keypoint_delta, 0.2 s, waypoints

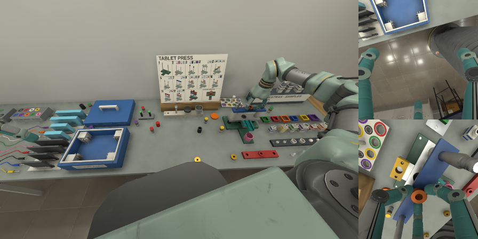R 430 512 511, 0 100 0, 4 0 -100, 27, tips 0 -19 146, 18 11 146, -21 12 146. L -408 231 109, 0 100 0, 95 0 32, 142, tips 0 82 147, 71 -41 147, -71 -41 147. Base. Camera 682, 0 78 63, 100 0 0

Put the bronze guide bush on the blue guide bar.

R497467501501500504497500494t500497500i503502500m497502500 L500500500 B500500500
